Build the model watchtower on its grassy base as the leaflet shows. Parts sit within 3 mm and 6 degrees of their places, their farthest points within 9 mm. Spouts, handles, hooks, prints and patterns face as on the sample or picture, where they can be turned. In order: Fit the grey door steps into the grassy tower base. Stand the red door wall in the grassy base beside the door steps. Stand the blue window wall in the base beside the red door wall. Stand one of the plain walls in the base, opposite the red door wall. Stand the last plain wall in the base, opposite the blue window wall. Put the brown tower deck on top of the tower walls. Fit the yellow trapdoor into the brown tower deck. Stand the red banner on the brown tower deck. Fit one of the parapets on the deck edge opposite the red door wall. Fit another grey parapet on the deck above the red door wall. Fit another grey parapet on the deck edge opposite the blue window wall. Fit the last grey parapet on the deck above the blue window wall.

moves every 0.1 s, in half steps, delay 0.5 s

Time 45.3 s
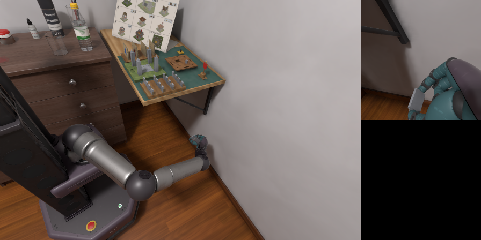C547 R544710412449549571581499559015t515526624i515568625m506545563r490543556l478542551e485647312

R498438501e500440500
R498438501e500440500
R499438498e500440500
R499440498e500442500
R499442498e500444500
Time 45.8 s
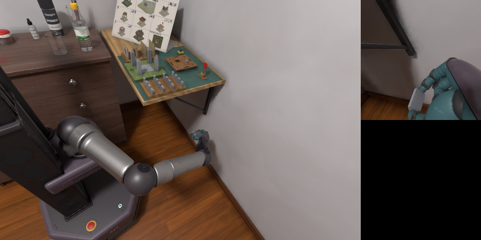C547 R544698413449549571581499559015t515526624i515568625m506545563r490543556l478542551e485635312

R498446501e500446500
R498452501e500452500
R498460501e500458500
R498468501
R498476501e500478500
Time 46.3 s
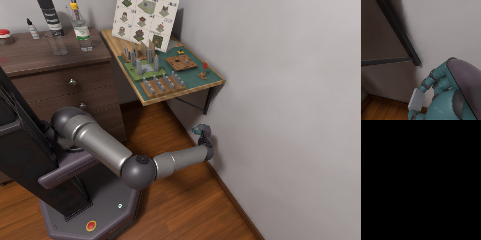C547 R544687412449549571581499559015t515526624i515568625m506545563r490543556l478542551e485625312

hold
hold
hold
hold
R498494501
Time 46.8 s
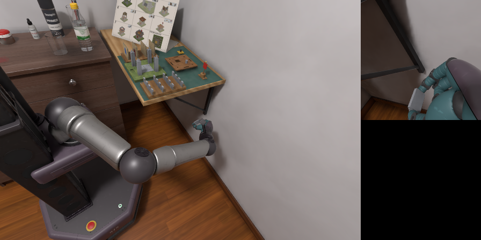C547 R544677412449549571581499559015t515526624i515568625m506545563r490543556l478542551e485615312

R498490501e500492500
R498482501e500484500
R498472501e501470502
R500460500e500462500
R498448501e500450500
R497438499e500442500
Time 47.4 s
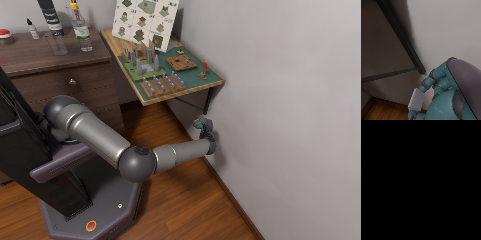C547 R544676412449549571581499559015t515526624i515568625m506545563r490543556l478542551e485614312

R497438499e499442498
R498440501e500442500
R498438501e500442500
R498440501e500442500
R498438501e500440500
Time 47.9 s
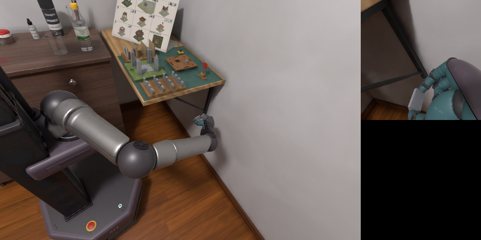C547 R544667412449549571581499559015t515526624i515568625m506545563r490543556l478542551e485606312

R498438501e500440500
R498438501e500440500
R498440501e500440500
R498440501e500440500
R498440501e500440500
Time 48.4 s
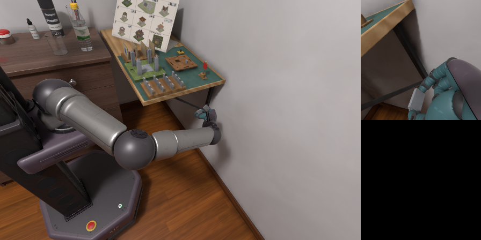C547 R544655412449549571581499559015t515526624i515568625m506545563r490543556l478542551e485594311

R498438501t501508499i501491498e500440500
R497436499e500438500
R497436499e500440500
R497444499e500446500
R498448501e500450500
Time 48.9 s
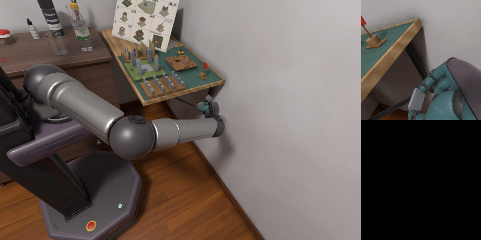C547 R544643413449549571581499559015t515526624i515568625m506545563r490543556l478542551e485581312

R498446501e500448500
R498442501e500444500
R498442501e500442500
R498440501e500440500
R498438501e500440500
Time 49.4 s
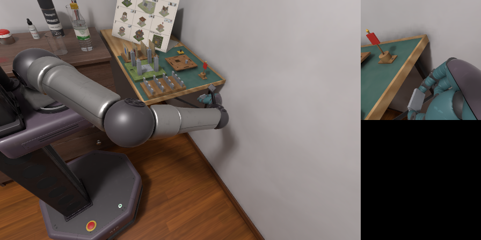C547 R544631412449549571581499559015t515526624i515568625m506545563r490543556l478542551e485570311

R498440501e500442500
R498446501e500446500
R497458499e500456500
R498470501
hold
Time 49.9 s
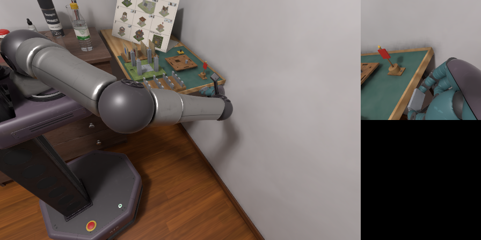C547 R544619412449549571581499559015t515526624i515568625m507545563r490543556l478542551e485558312

R498490501
hold
hold
hold
hold
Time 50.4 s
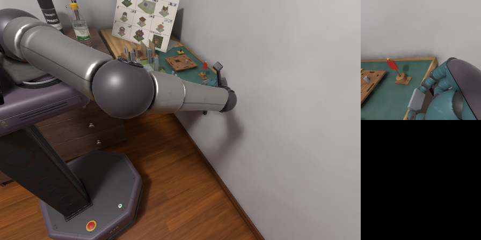C547 R544611413449549571581499559015t515526624i515568625m506545563r490543556l478542551e485550312

R488494515
R477492533
R464492561498500501500
R450496584
R443500600
R437504606
